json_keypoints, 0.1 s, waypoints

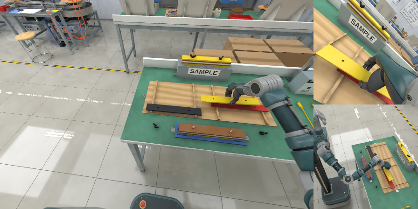R 631 -308 62, 1 -1 -100, 100 7 1, 38, tips 15 20 124, 24 73 125, 6 73 125, -10 41 58, -21 40 53. Base. Camera 129 7 572, 62 10 -78, 16 -99 0
{"arm": {"points": [630.3, -306.1, 181.9, 602.3, -309.7, 61.7, 660.3, -305.7, 62.1], "thumb": [15.3, 19.6, 124.5], "index": [24.2, 72.8, 125.4], "middle": [6.5, 72.8, 125.4], "ring": [-9.7, 40.8, 58.3], "little": [-21.3, 40.4, 52.7]}, "base": [0.0, 0.0, 0.000]}

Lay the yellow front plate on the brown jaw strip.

{"arm": {"points": [571.5, -269.9, 198.6, 549.6, -272.1, 78.6, 593.0, -268.7, 78.5], "thumb": [18.1, 48.1, 116.7], "index": [22.3, 59.3, 122.4], "middle": [5.5, 59.3, 121.3], "ring": [-9.7, 41.6, 56.6], "little": [-21.1, 40.7, 52.2]}, "base": [-0.3, -0.8, 0.000]}
